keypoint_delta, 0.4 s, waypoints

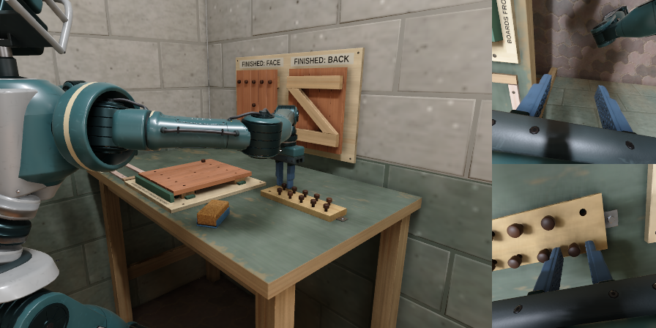R 118 320 972, 0 100 0, -65 0 76, 32. L -509 245 1009, 0 100 1, -83 0 -55, 61. Base. Camera 361, 0 26 97, 100 1 0

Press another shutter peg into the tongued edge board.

R499500500481500525522499477 L500500500500500500500500500 B500500500
